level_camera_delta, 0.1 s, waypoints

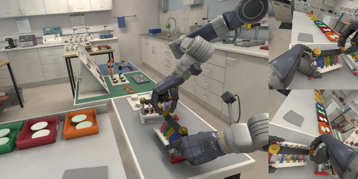R 86 311 590, 0 100 -1, -99 0 14, 22, tips 8 26 124, 24 64 125, 6 63 124, -10 43 55, -22 42 50. L 121 377 479, -21 64 74, 96 1 27, 61, tips 16 4 125, 17 -99 126, 6 -45 63, -11 -43 56, -22 -42 51. Base. Camera 1274, -3 35 94, 100 8 0

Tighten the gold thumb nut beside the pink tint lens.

R500500501501489500509t505496500i500505501m500506501r500498504l501499503 L501501501501501499485t500467500i501536501m500501500r501501500l500500500 B500500500
